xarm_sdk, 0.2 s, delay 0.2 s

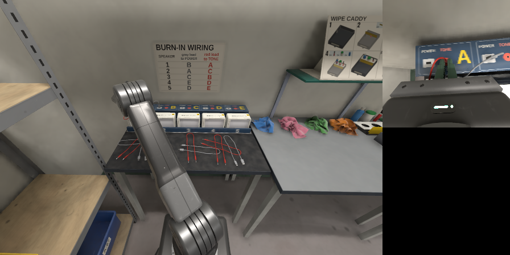R 772 388 129, 62 2 -79, 3 -100 0, 6. Base. Head 3 38. Camera -82 6 623, 79 4 -62, 5 -100 0
arm.set_servo_cartesian([772.5, 388.1, 129.5, 179.9, -38.1, 2.0])
arm.set_gripper_position(48)
base.move(0.0, 0.0, 0.0)
head.move(3.0, 37.9)

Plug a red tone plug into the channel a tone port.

arm.set_servo_cartesian([772.6, 388.0, 128.0, 180.0, -37.9, 1.9])
arm.set_gripper_position(180)
base.move(0.0, 0.1, 0.0)
